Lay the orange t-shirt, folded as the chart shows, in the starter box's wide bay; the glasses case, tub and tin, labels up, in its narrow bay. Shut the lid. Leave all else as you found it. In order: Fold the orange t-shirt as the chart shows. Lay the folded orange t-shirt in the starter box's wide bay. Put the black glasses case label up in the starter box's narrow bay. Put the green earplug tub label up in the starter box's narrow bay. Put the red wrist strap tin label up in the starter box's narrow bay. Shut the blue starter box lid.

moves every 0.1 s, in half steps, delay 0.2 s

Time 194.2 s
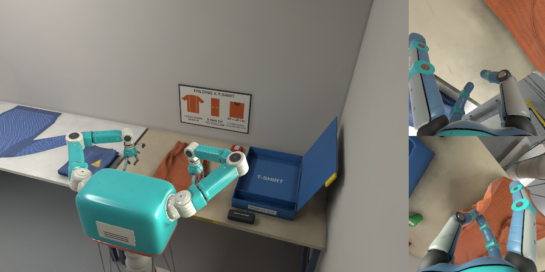C535 R485822600511599496406511531000t500494624i575500622m500506624r425500621e536756559 L383833653500600500595500469022t500518623i596500609m500483623r404500608e315774629

R455488510498500494500
R456490508499500496500
R458492507501500496500
R458496507501500496500
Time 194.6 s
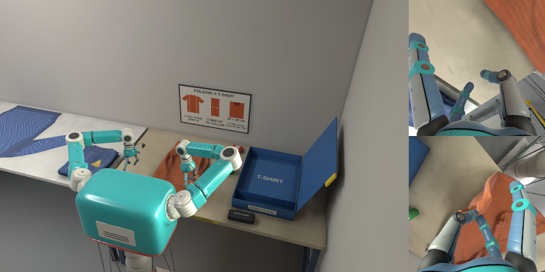C535 R476820602514599495406515531000t500494624i575500622m500506624r425500621e530755565 L383833653500600500595500469022t500518623i596500609m500483623r404500608e315774629

R457502510499500496500
R457504510498500494500
R459508509498500494500e455498531
R458510507499500496500
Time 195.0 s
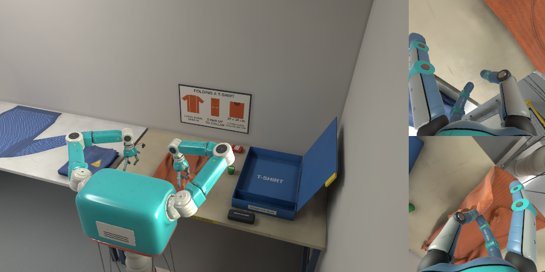C535 R467820604518598494407519531000t500494624i575500622m500506624r425500621e522755573 L383833653500600500595500469022t500518623i596500609m500483623r404500608e315774629

R458514507499500496500
R461516508498500494500
R461518508500500494500
R461518508501500496500
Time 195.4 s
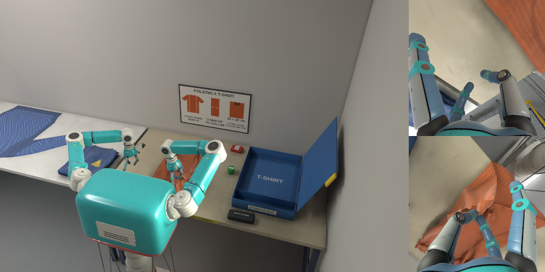C535 R458824606521597493407523530000t500494624i575500622m500506624r425500621e512755580 L383833653500600500595500469022t500518623i596500609m500483623r404500608e315774629

R465518509499500496500
R467520508499500496500
R468522506499500496500
R470526505
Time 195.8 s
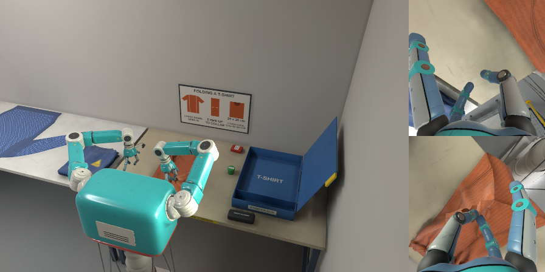C535 R449829609526596492409527530000t500494625i575500622m500506624r425500621e500759586 L383833653500600500595500469022t500518623i596500609m500483623r404500608e315774629

R470528505499500498500
R473530507501500496500
R473532507501500496500e464520512
R475534506499500496500e465518509
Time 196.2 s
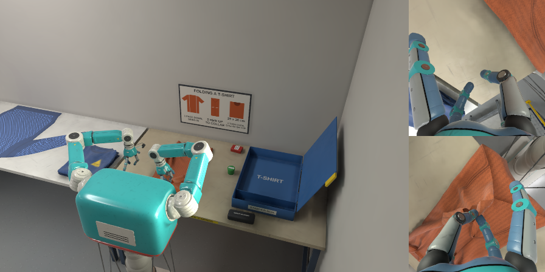C535 R443835610527596491409529530000t500494625i575500622m500506624r425500621e494763588 L384833653500600500595500469022t500518623i596500609m500483623r404500608e315774629

R477534505
R477534505499500498500
R477534505
R478532505
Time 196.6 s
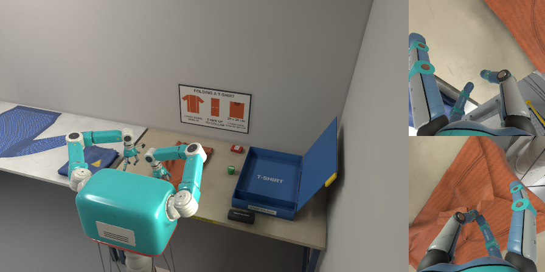C535 R437844612530595490410532530000t500494625i575500622m500506624r425500621e485769591 L383833653500600500595500469022t500518623i596500609m500483623r404500608e315775629

R483528505
R486524502
R490516501
R494508500
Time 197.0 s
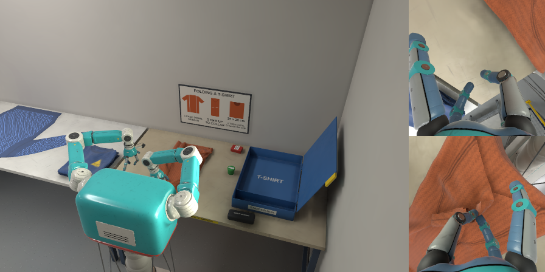C535 R433851613530595490410532530000t500494625i575500622m500506624r425500621e480774592 L383833653500600500595500469022t500518623i596500609m500483623r404500608e315774629

R497502499
hold
R499498498
hold
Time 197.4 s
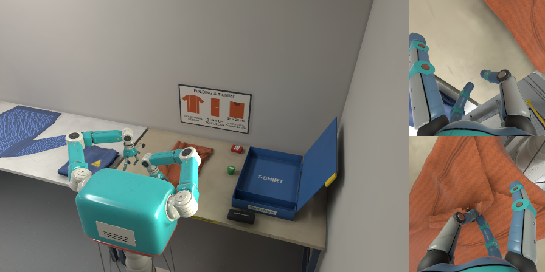C535 R433852614530595490410532530000t500494625i575500622m500506624r425500621e479775592 L383833653500600500595500469022t500518623i596500609m500483623r404500608e315774629

hold
R499498498499500498500
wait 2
R498502501501500502500
R496508501
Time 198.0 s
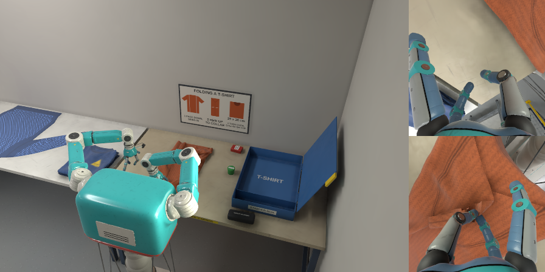C535 R432852614531595489410533530000t500494625i575500622m500506624r425500621e478776592 L383833653500600500595500469022t500518623i596500609m500483623r404500608e315774629

R496510499501500502500
R496510499503500503500
R496510501
R496506501501500502500
